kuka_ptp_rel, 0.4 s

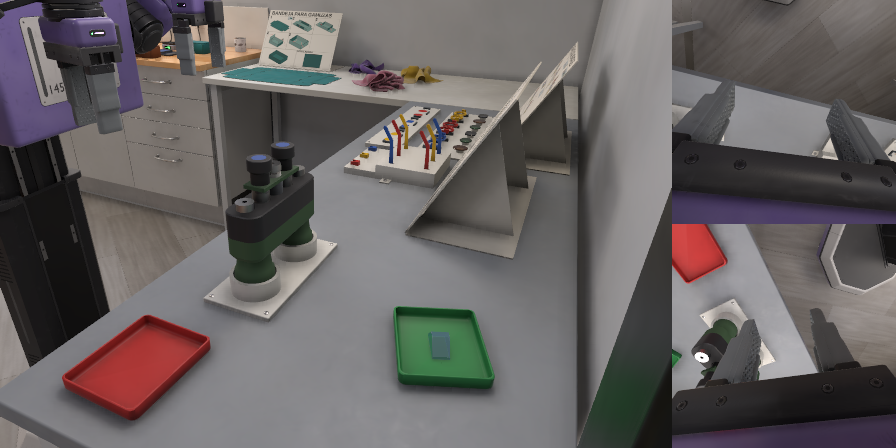R joints 120 67 83 119 -25 -127 28, 405 -256 1101, 1 0 -100, -94 33 -1, 52. L joints 142 40 68 123 100 99 -138, 339 96 1116, 1 0 -100, 0 100 0, 94. Torso joints 747. Base. Camera 901 -738 1269, -29 84 -46, 94 33 2

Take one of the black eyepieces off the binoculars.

R: PTP_REL {A1 0.92, A2 1.17, A3 0.14, A4 1.74, A5 0.79, A6 -0.41, A7 0.71}
L: PTP_REL {A1 0.90, A2 0.48, A3 0.83, A4 1.40, A5 0.42, A6 0.23, A7 1.10}
SET_base({forward 97.4, left 6.8, turn_left 8.36})
